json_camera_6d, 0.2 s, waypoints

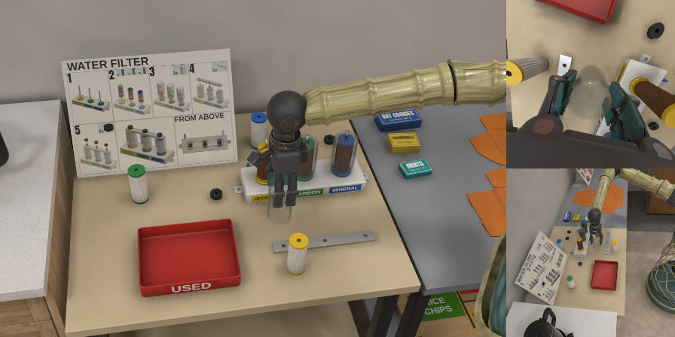R 65 49 1405, -2 72 70, -16 -69 70, 56. Camera 1132, 2 -72 -70
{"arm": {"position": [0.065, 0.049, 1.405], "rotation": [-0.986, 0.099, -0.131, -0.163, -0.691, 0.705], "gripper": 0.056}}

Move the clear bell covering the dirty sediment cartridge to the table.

{"arm": {"position": [0.066, 0.071, 1.427], "rotation": [-0.985, 0.105, -0.135, -0.170, -0.687, 0.707], "gripper": 0.047}}
